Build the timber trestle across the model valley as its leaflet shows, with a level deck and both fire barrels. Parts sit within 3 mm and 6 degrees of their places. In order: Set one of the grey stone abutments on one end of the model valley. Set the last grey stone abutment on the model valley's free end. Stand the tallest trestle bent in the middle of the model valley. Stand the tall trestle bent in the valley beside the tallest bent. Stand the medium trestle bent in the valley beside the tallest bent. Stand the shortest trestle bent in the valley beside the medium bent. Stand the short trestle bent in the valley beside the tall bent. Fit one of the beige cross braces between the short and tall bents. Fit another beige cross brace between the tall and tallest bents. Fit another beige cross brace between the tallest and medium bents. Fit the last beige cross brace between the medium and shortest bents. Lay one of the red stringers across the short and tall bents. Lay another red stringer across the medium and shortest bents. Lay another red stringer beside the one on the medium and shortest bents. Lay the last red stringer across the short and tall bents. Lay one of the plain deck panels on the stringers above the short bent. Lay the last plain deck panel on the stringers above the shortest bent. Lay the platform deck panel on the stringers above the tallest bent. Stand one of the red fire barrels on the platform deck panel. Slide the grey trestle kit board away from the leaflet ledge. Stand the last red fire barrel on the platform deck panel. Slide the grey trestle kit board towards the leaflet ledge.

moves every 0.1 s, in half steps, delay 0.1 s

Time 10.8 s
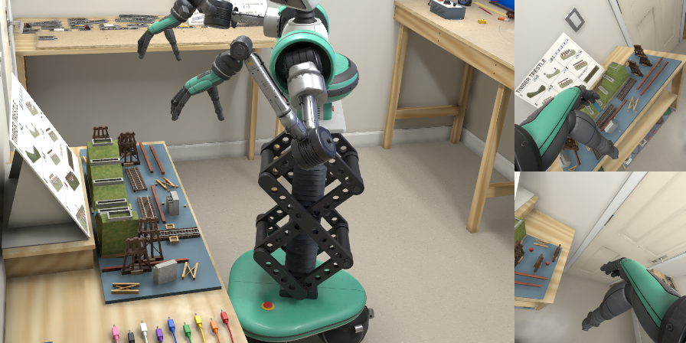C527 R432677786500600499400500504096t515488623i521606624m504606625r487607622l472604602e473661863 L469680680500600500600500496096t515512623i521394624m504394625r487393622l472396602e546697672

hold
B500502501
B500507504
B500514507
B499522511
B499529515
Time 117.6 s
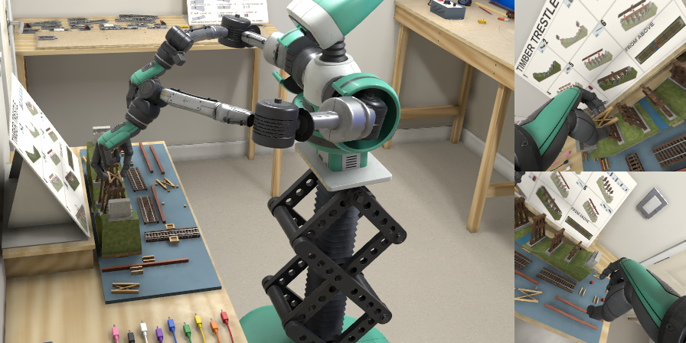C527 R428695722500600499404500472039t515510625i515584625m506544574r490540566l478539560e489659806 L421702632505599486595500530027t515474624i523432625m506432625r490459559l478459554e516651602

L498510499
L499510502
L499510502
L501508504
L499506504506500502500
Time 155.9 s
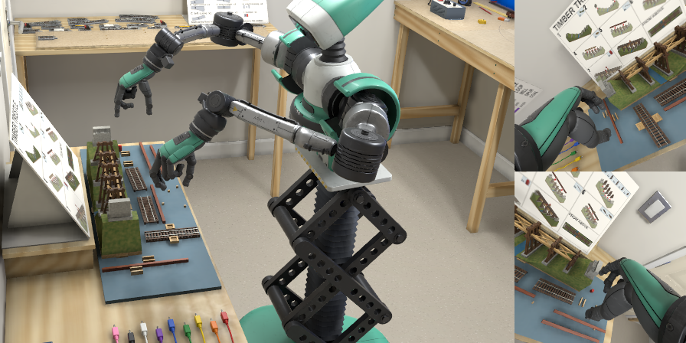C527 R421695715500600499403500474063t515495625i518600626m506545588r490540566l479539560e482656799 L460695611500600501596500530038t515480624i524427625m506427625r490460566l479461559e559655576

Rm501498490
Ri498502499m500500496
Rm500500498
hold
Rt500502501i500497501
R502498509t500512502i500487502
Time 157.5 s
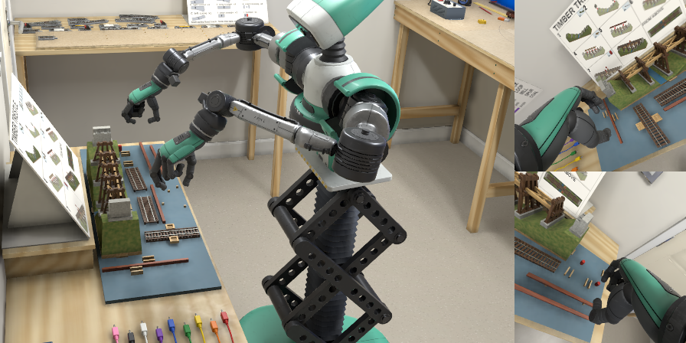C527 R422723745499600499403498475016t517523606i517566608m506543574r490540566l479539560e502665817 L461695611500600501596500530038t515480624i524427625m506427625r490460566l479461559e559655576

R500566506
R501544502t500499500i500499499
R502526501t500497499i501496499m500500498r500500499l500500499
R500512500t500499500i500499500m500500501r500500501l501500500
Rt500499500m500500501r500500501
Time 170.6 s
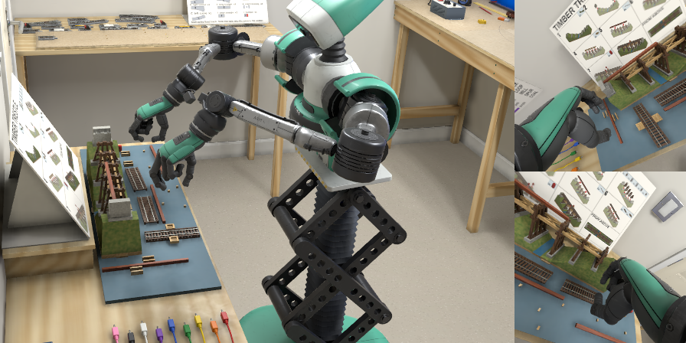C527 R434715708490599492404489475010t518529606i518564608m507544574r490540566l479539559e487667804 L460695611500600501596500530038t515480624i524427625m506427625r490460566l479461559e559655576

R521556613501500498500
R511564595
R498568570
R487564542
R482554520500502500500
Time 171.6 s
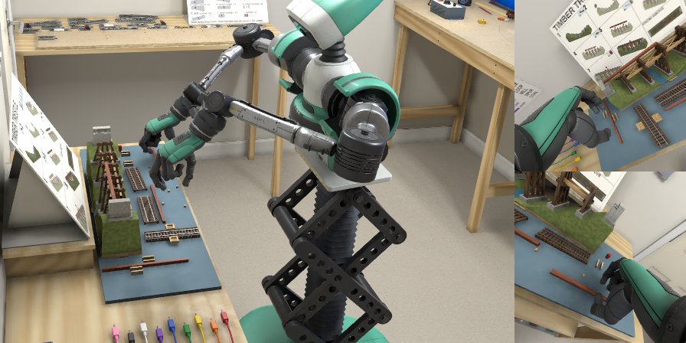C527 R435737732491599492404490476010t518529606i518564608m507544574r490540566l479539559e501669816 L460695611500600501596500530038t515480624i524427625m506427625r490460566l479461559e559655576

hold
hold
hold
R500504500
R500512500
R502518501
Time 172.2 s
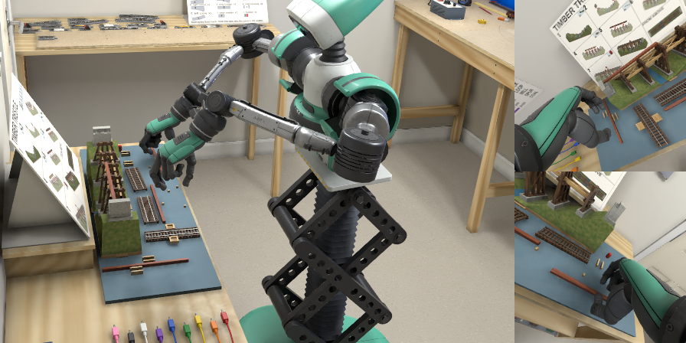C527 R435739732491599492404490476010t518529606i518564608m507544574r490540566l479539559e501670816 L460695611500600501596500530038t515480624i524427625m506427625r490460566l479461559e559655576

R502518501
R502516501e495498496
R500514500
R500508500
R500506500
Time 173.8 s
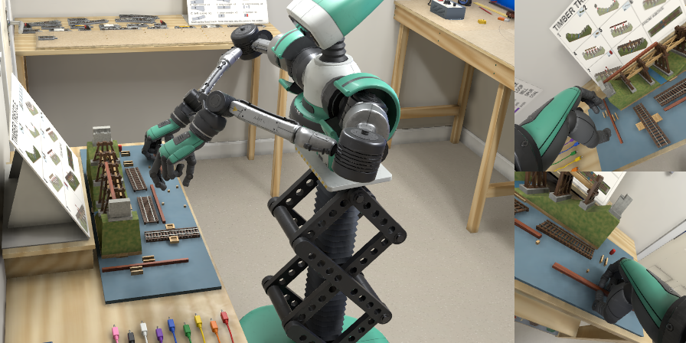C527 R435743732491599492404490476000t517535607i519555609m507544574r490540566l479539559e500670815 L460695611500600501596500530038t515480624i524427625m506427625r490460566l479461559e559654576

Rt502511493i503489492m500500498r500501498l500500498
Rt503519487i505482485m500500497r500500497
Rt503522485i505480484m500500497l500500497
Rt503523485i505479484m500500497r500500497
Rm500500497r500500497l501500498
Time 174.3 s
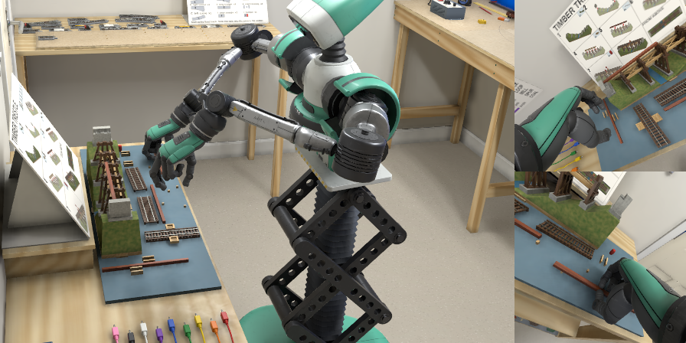C527 R435743732491599492403490476000t518536606i519554608m507544570r490540563l479539557e500670815 L460695611500600501596500530038t515480624i524427625m506427625r490460566l479461559e559654576

Rt503523484i505479483m500500497r500500497l501501498
Rm500500497r500500497l501501498
hold
Rm500500497r500501497l500500498
R500496500
R500490500m500500497l500500498
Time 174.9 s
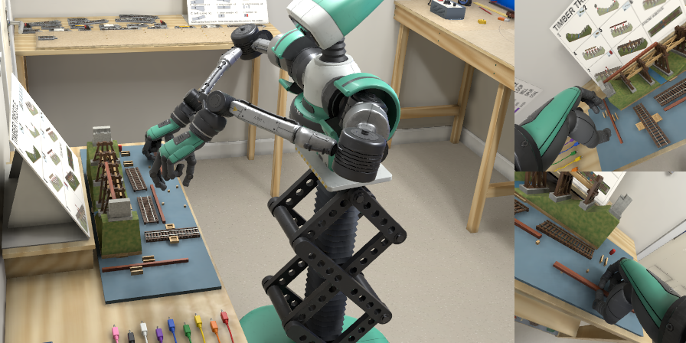C527 R435742732491599492403490476000t518536607i519554608m507544565r490541558l479540553e500670815 L460695611500600501596500530038t515480624i524427625m506427625r490460566l479461559e559654576

R504478501
R508466502499500502500m500501498r499501499l500501499
R513450498498502506500
R513432491500502508500
R507418477499500512500r500501499l500501499
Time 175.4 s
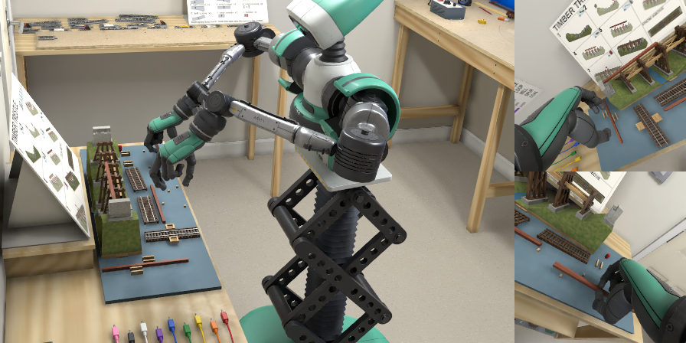C527 R437732732488599492404486477000t518536607i519554608m507545563r490542557l479541552e503668817 L460695611500600501596500530038t515480624i524427625m506427625r490460566l479461559e559654576

R492410458497500512500
R475416438496502513500
R460426423498502514500
R450442416498500514500e424496440
R444452415498500514500
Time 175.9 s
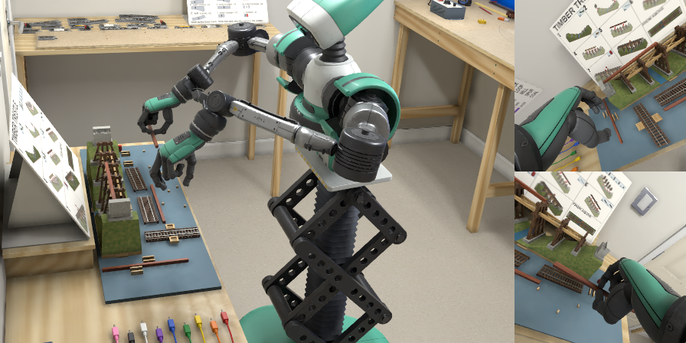C527 R430713716477597489406475478000t518536607i519554608m507545563r490542556l478542551e492667809 L460695611500600501596500530038t515480624i524427625m506427625r490460566l479461559e559655576

R440458413497502516500
R439462411495502515500
R437468410495502515500
R437470410497502516500e447498411
R440476415497502516500e456496416
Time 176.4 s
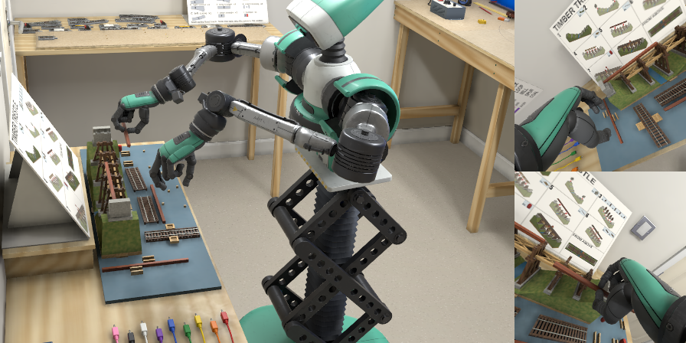C527 R414704694465593488409463480000t518536607i519554608m507545563r490542556l478542551e476667788 L460695611500600501596500530038t515480624i524427625m506427625r490460566l479461559e558655576

R447480426496500513500
R458494444497500510500
R472504462498500508500
R485514479498500506500
R493516494
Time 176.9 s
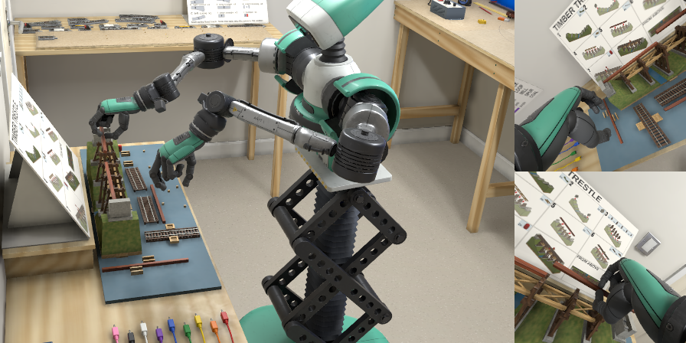C527 R404702681458590486412456481000t518536607i519554608m507545563r490542556l478542551e470668775 L460695611500600501596500530038t515480624i524427625m506427625r490460566l479461559e559655576

R498510499
R499506502
hold
hold
hold
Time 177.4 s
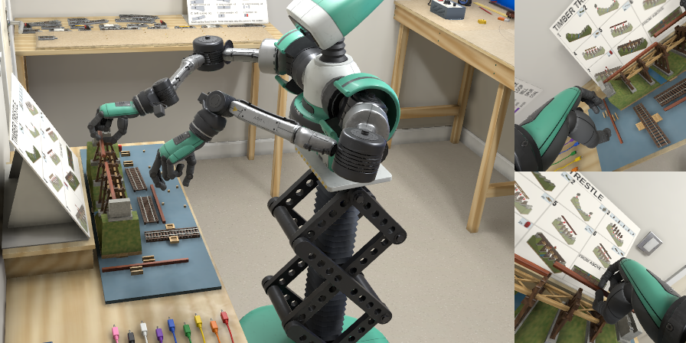C527 R404704680457589486413455481000t518536607i519554608m507545563r490542556l478542551e470669775 L460695611500600501596500530038t515480624i524427625m506427625r490460566l479461559e559655576

hold
R499508502502498499500
R501518502502494499500
R501524504502494499500
R499520504
R499514502
R500510500
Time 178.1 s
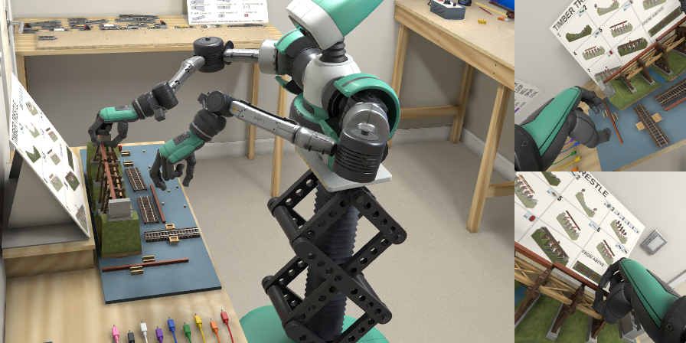C527 R403708681459590486413456478000t518536607i519554608m507545563r490542556l478542551e471671776 L460695611500600501596500530038t515480624i524427625m506427625r490460566l479461559e559655576

hold
hold
hold
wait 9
R502500501501500498500
hold
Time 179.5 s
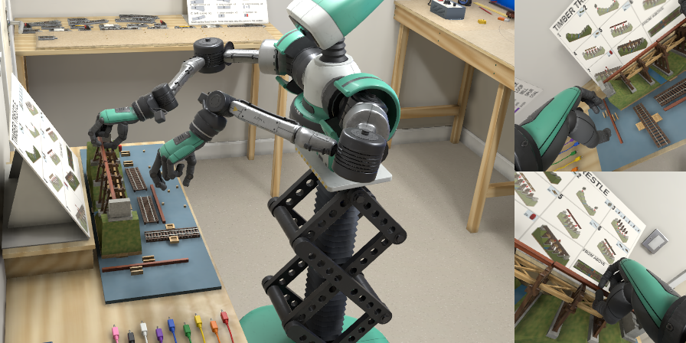C527 R403709681458590486413456478000t518536607i519554608m507545563r490542556l478542551e471671776 L461695611500600501596500530038t515480624i524427625m506427625r490460566l479461559e559655576

R502498501501500498500
R502498501501500498500
R504498501501500496500
R502500501502500492500
R500500500503500488500
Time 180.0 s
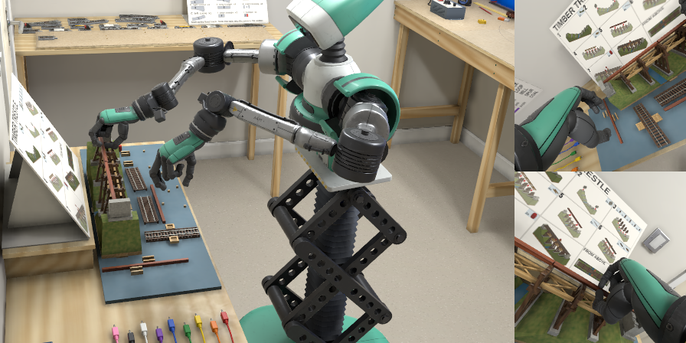C527 R404709681461591487412459477000t518536607i519554608m507545563r490542556l478542551e471670776 L460695611500600501596500530038t515480624i524427625m506427625r490460566l479461559e559655576

R498500499505500485500
R498500499506500479500e494480486
R496500501509500471500
R496500499510500467500
R496500499509500469500
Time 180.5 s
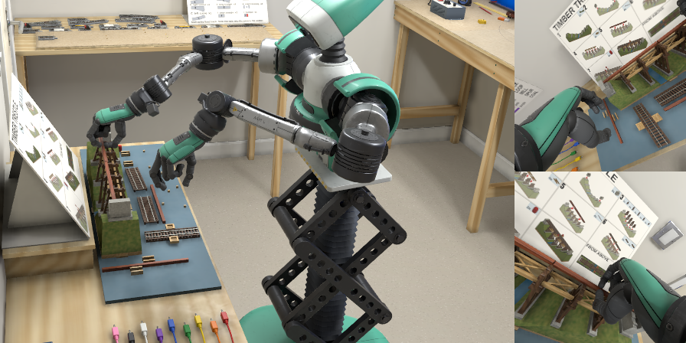C527 R404709681479597492406477475000t518536607i519554608m507545563r490542556l478542551e469666771 L461695611500600501596500530038t515480624i524427625m506427625r490460566l479461559e559655576

R498500499506500481500
hold
R500500500501500498500
hold
hold
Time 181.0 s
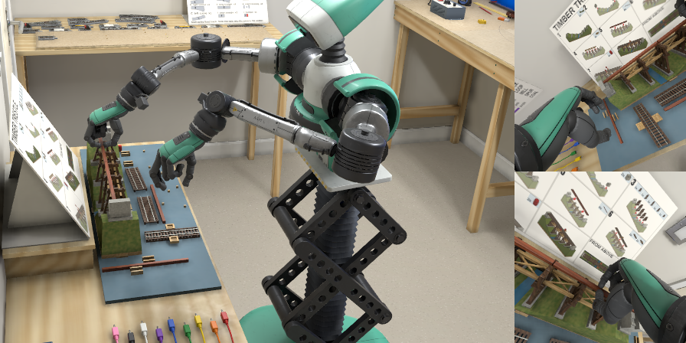C527 R404710681490599495404490475000t518536607i519554608m507545563r490542556l478542551e468665768 L460695611500600501596500530038t515480624i524427625m506427625r490460566l479461559e559655576

Rt501512493i503488492
Rt500501500i500499500
Rt500499500i500501500
Rt500498500i500502500
Rt500497500i500503500
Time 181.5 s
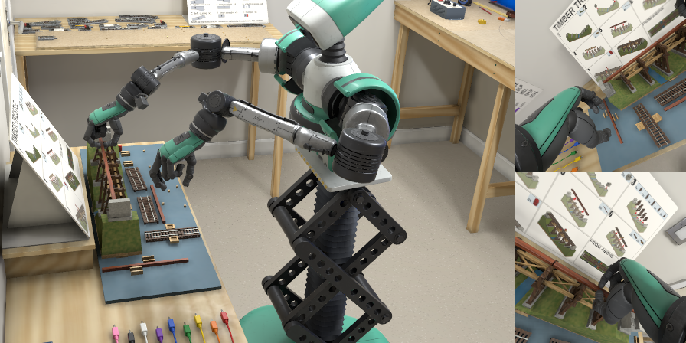C527 R404710681490599495404490475001t518535607i519556609m507545563r490542556l478542551e468665768 L460695611500600501596500530038t515480624i524427625m506427625r490460566l479461559e559655576

Rt500497500i500503500
Rt500495500i499506499m500499504r500500503l500498503
Rt500498500m500499506r500499504l500499503
Rt500501500r500497504l501498506
Rt500502500i500501500m499500506r500499505l500500504
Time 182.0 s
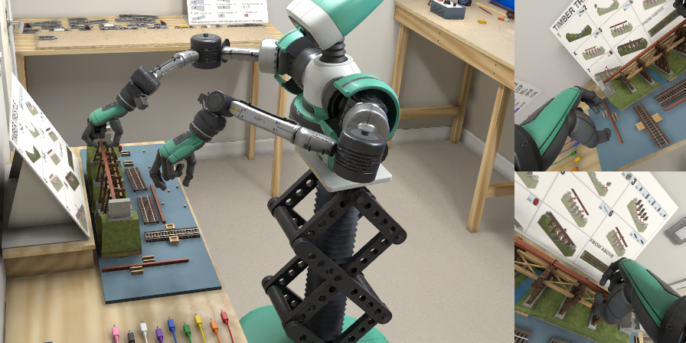C527 R404710681490599495404490475007t518531607i518562608m507544568r490541560l478540554e468665768 L460695611500600501596500530038t515480624i524427625m506427625r490460566l479461559e559655576

R502494501m499500506l500500503
R500486500r500500504l500500502
R506476500r500500502
R517468499r500500502
R542474498t500499500m500500501r500500502l500500501
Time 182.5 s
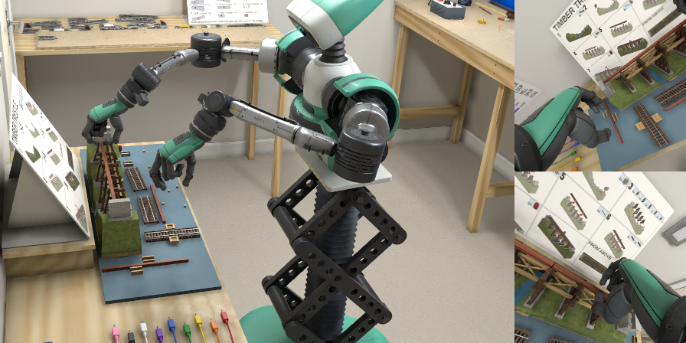C527 R406706681490599495404489475006t518532607i518562608m506544573r490540565l478540558e468664769 L460695611500600501596500530038t515480624i524427625m506427625r490460566l479461559e559655576

R574490497500502500500e506490523
R603514497e507498527
R620534498l501499501e506508521
R616564497501502498500e504524514
R595592497e503536503
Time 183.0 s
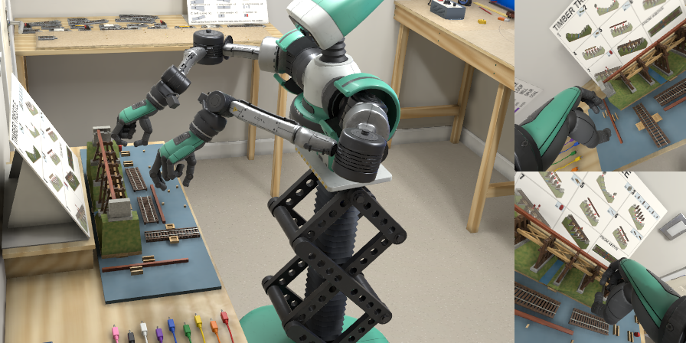C527 R430710681489599495404488476006t518531607i518562608m506543574r490540566l479539559e470665775 L461694611500600501596500530038t515480624i524427625m506427625r490460566l479461559e559654576

R565612498e502546494
R538608499502502499500
R519590499
R508570500
R502546499
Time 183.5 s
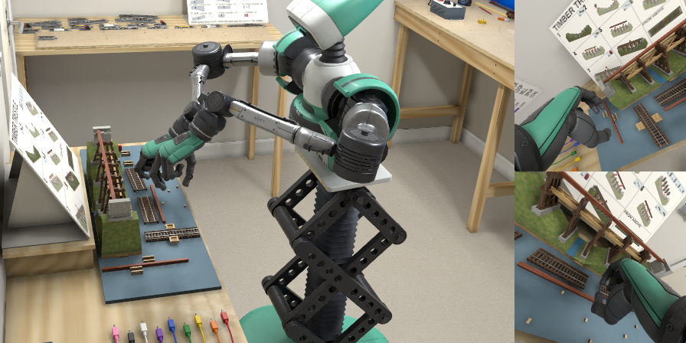C527 R439734680490599497403490477006t518531607i518562608m506543574r490540566l479539560e470676773 L460695611500600501596500530038t515480624i524427625m506427625r490460566l479461559e558655576

R500528500
R500514500
hold
hold
hold
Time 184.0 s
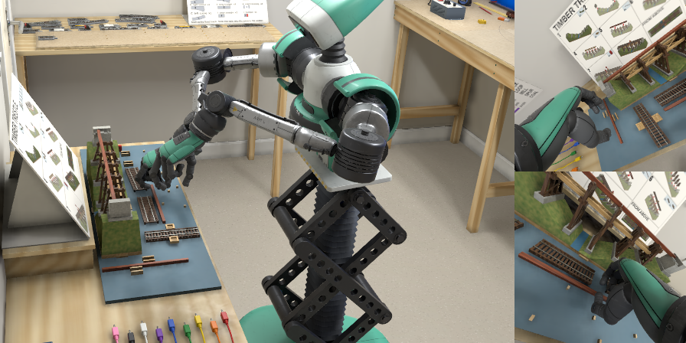C527 R439738680490599496403490477006t518531607i518562608m506543574r490540566l479539560e471678772 L460695611500600501596500530038t515480624i524427625m506427625r490460566l479461559e559655576

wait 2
R500504500
R500512500
R502518501
R502518501e501502498
R500516500
R500512500
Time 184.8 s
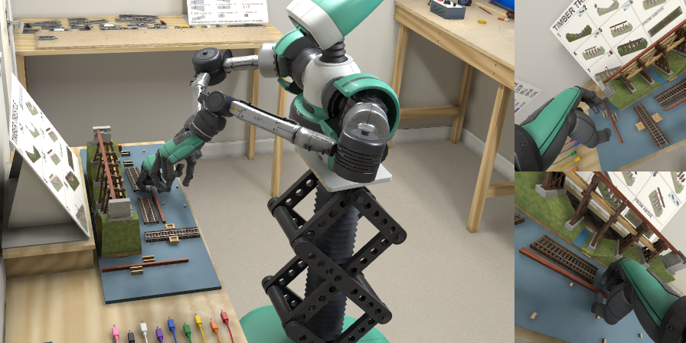C527 R439742680490599497403490477006t518531607i518562608m506543574r490540566l479539560e471679772 L460695611499600501596500530038t515480624i524427625m506427625r490460566l479461559e559654576

R500510500
R500506500
hold
hold
Rt500503500i500497500
Rt500505500i500495500
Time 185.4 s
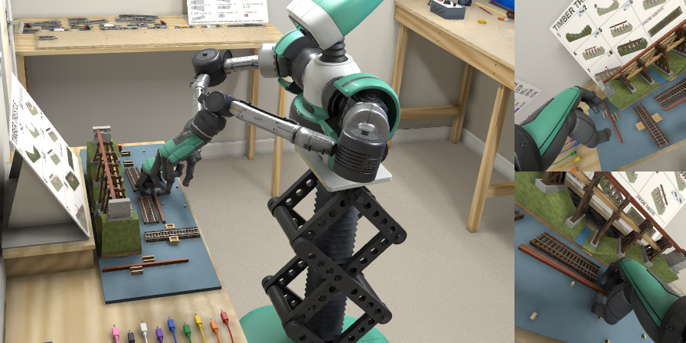C527 R439744680490599497403490478006t518532607i518562608m506543574r490540566l479539560e471679772 L460695611500600501596500530038t515480624i524427625m506427625r490460566l479461559e559655576

hold
Ri501495500
Ri501495500
Rt500501500i501495500
Rt500501497i500496497r500500499
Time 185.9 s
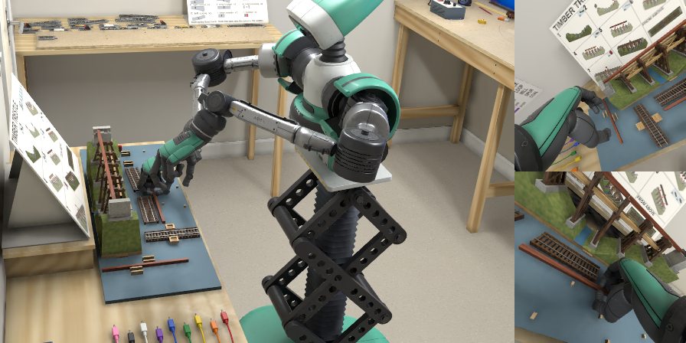C527 R439744680490599496403490477000t518536607i519556609m506543574r490540566l479539560e471679772 L460695611500600501596500530038t515480624i524427625m506427625r490460566l479461559e559655576

Rt501511493i502489492m500500497r500500497l500500498
Rt503519487i504483486
Rt503521486i504482486m500500497r500500497l501500497
Rt503523485i504480485m500500497r500500497
Rm500500497r500500497l501501497
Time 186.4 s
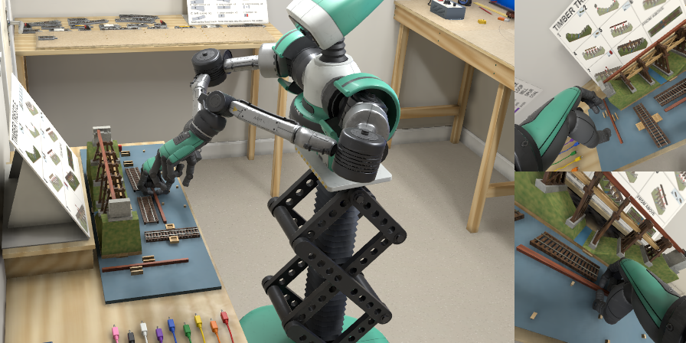C527 R439744680490599497403490478000t518536606i519555608m506543571r490540563l479539557e471679772 L460695611500600501596500530038t515480624i524427625m506427625r490460566l479461559e559655576

Rm500500497r500500497
Ri505479484m500500497r500500497l500500498
Rm500500497l500500498
Rm500500497r500501497l500500498
R500496500
R500488500t504522484m500501498l500501498
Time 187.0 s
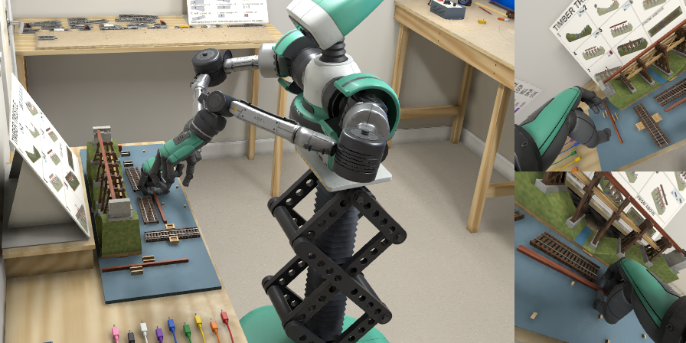C527 R439744680490599496403490477000t517537606i519555608m506544565r491540558l479540553e471679772 L460695611500600501596500530038t515480624i524427625m506427625r490460566l479461559e559655576

R500476500
R499462502497500503500m500501498r499501499
R497444503496500507500
R492426506497500512500e499468518
R483410509495500515500r500502499l500501499e500460521
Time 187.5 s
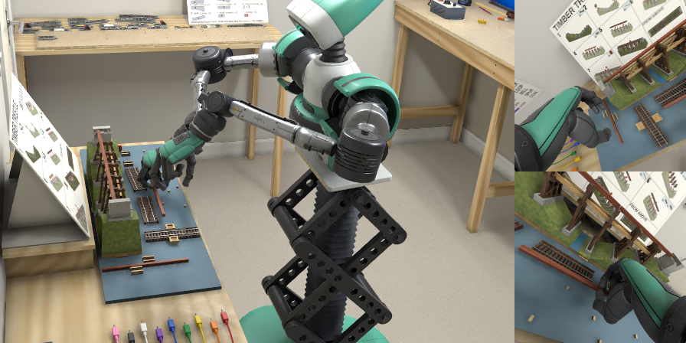C527 R439735680487599494404486478000t517536606i519555608m506545563r490541557l478541551e471675774 L460695611500600501596500530038t515480624i524427625m506427625r490460566l479461559e559655576

R468398516493500517500e504458528
R451396523492500519500e508462536
R435404531492500519500e510464536
R420416537494500519500
R411426540492500519500
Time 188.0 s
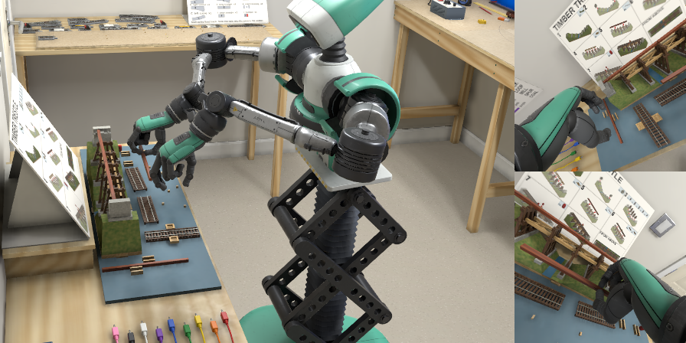C527 R427710686472595489407470479000t518536606i519555608m506545563r490543556l478542550e473666783 L461695611500600501596500530038t515480624i524427625m506427625r490460566l479461559e558655576

R413438539492500519500
R420452537493500517500
R437472529496500513500
R454494520497500510500
R474508509
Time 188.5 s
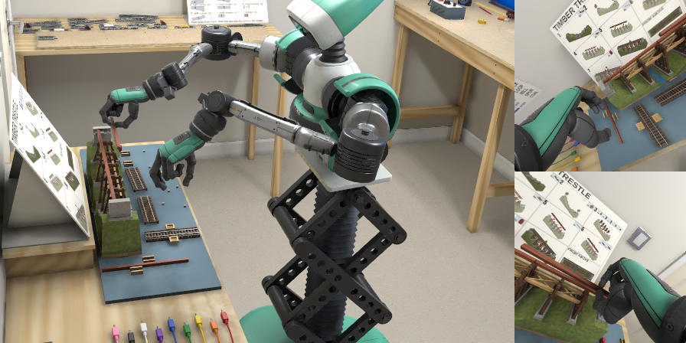C527 R407698694459590485412457480000t518536606i519555608m506545563r490543556l478542550e476665789 L460695611500600501596500530038t515480624i524427625m506427625r490460566l479461559e559655576

R490512505
R498508501
hold
hold
R502500501
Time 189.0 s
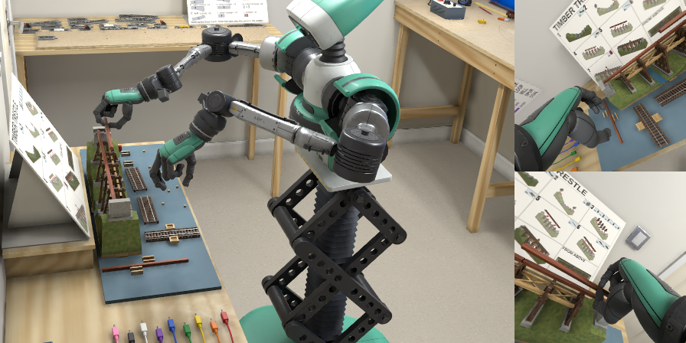C527 R405700695458589484412456481000t518536606i519555608m506545563r490543556l478542550e476666789 L460695611500600501596500530038t515480624i524427625m506427625r490460566l479461559e559655576

hold
hold
R500500500
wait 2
R500514500502498501500
R500528500504496501500e500502500
R500534500
R500528500
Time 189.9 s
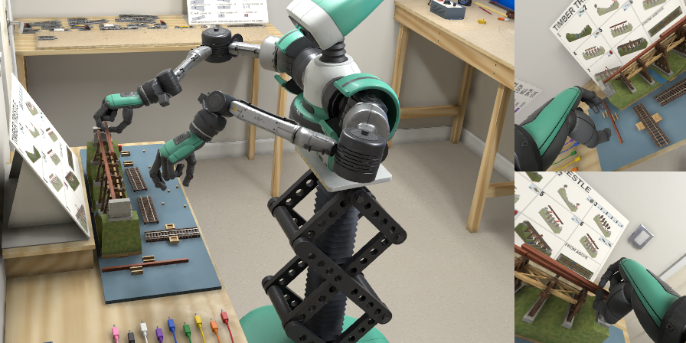C527 R404704695458589485413455479000t518536606i519555608m506545563r490543556l478542550e476666789 L460695611500600501596500530038t515480624i524427625m506427625r490460566l479461559e559655576

R501524502
R499518504
R499512504
R499510502
hold
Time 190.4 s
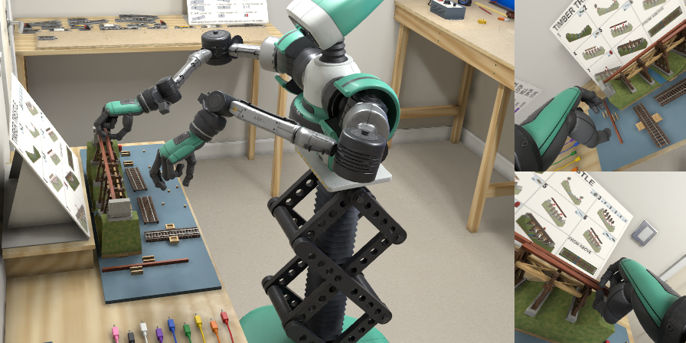C527 R404709695458589485413455479000t518536606i519555608m506545563r490543556l478542550e476668789 L460695611500600501596500530038t515480624i524427625m506427625r490460566l479461559e559655576

hold
R501502502501500498500
R501500502501498498500
R501500502
R502500501
R504500501501500496500
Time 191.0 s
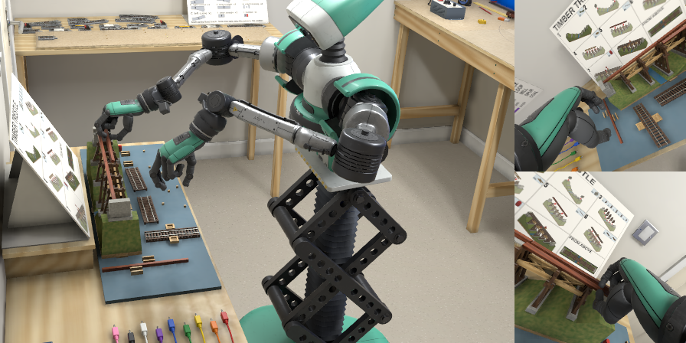C527 R405709696459590485413456478000t518536606i519555608m506545563r490543556l478542550e476668789 L460695611500600501596500530038t515480624i524427625m506427625r490460566l479461559e559655576

R504500501502500492500
R500500500503500488500
R498500499504500487500
R498500499503500488500
hold
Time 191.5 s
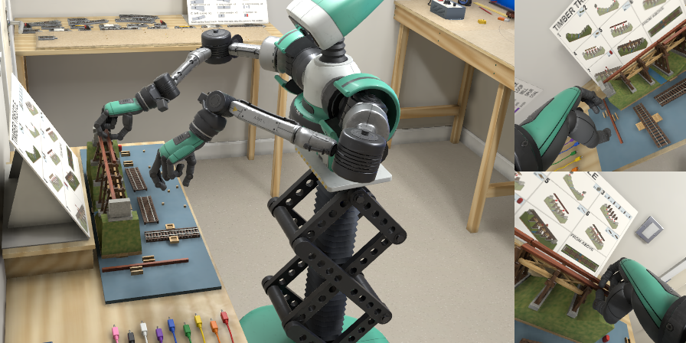C527 R405709696466593487410464477000t518536606i519555608m506545563r490543556l478542550e475667788 L460695611500600501596500530038t515480624i524427625m506427625r490460566l479461559e559655576

R500500500501500498500
hold
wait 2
Lt500504501i499495501m500504498
Lt500513502i497484502m499517488
Lt500524501i494477501m499529468
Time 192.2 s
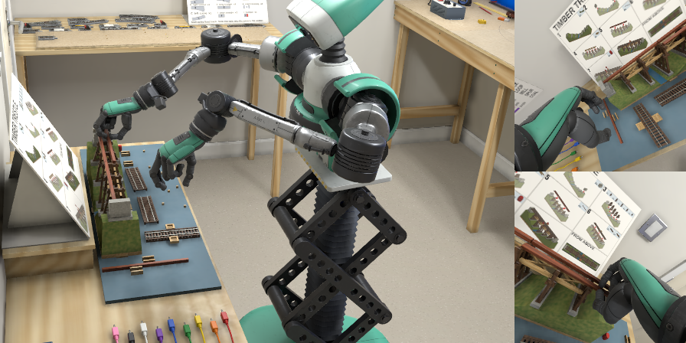C527 R405709696468594487409466476000t518536606i519555608m506545563r490543556l478542550e475667788 L460695611500600501596500530040t515482625i523424626m506429624r490460566l479461559e559655576

Lt500527498i493476498m500524458
Lt501520497i494483496m501512464
Lm501502480
hold
hold
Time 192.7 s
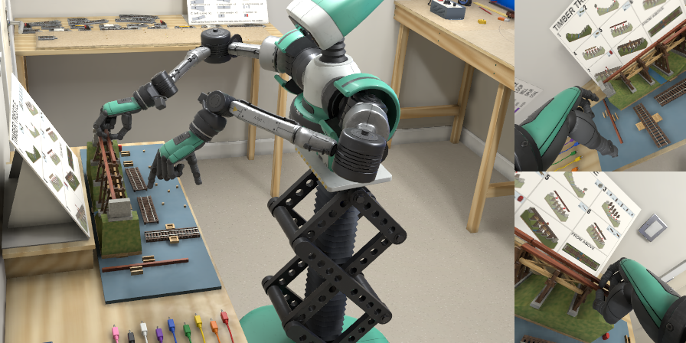C527 R405709696468594487409466476000t518536606i519555608m506545563r490543556l478542550e475667788 L460695611500600501596500530071t515512623i515395624m506456576r490460566l479461559e559655576

Lm500500499
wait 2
Rt502514492i503486491
R502498501t500503499i500497499
Rt500499500i500501500
Rt500498500i500502500
Rt500497500i500502500
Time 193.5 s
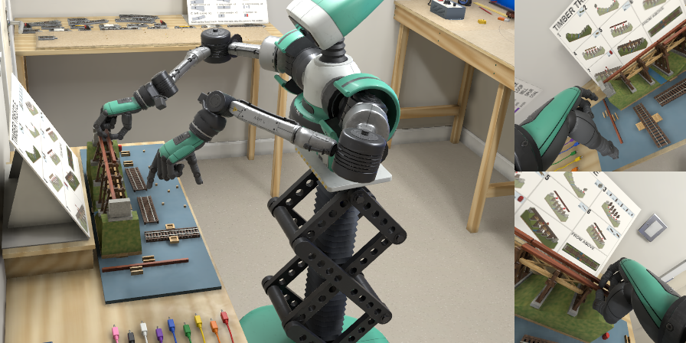C527 R405709696468594487409466476000t518536607i518556609m506545563r490543556l478542550e475667788 L460695611500600501596500530072t516512623i515395623m506456574r490460566l479461559e559655576

Ri500502500
hold
Rt500501500i500502500m500499503r500499502l500499501
Rm500499507r500497504l501498505
R500498500i500500499m500498507r500499505l500499504
